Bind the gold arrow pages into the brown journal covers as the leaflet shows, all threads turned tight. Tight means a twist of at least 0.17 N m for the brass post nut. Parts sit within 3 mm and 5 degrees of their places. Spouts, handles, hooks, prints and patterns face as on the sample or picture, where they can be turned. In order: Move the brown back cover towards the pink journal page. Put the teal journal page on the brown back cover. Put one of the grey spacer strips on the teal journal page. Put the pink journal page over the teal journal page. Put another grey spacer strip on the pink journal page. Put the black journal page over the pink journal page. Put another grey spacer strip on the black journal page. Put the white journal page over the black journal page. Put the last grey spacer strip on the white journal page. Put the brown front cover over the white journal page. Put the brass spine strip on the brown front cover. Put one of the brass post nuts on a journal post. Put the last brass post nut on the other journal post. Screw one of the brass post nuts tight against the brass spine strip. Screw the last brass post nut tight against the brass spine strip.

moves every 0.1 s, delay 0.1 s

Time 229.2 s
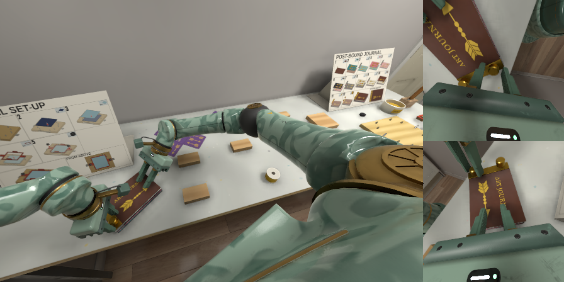C548 R440626316450563440423499564030e534569333 L429626283500600500520500402036e384540235 E466547

L497481502500483500500
L495487504500467499500
L494494505500456499500
L493498505500450500500
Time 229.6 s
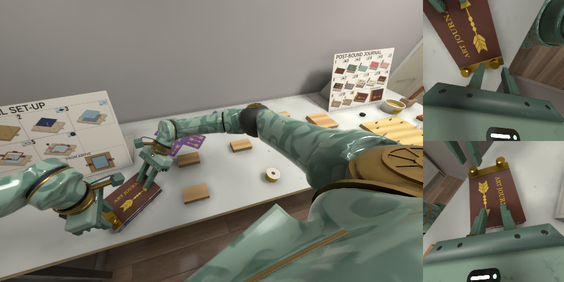C548 R440626316450563440423499564030e534569334 L427619284500600501551500414036e382539233 E466547

L493500506500449500500
L494500506500449499500
L493500505501448500500
L493501505501448500500
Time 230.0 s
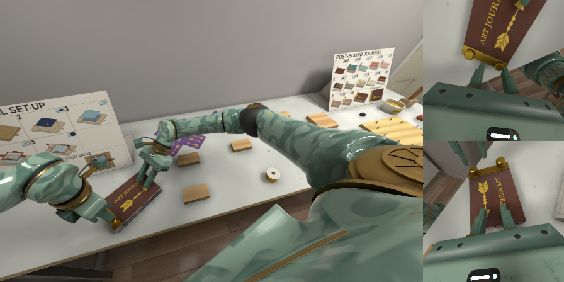C548 R440626316450563440423499564030e534569333 L425618286500600500596500473036e382544231 E466547

L494501506500448500500
L493500506500449499500
L493500506500449500500
L493501505500448500500
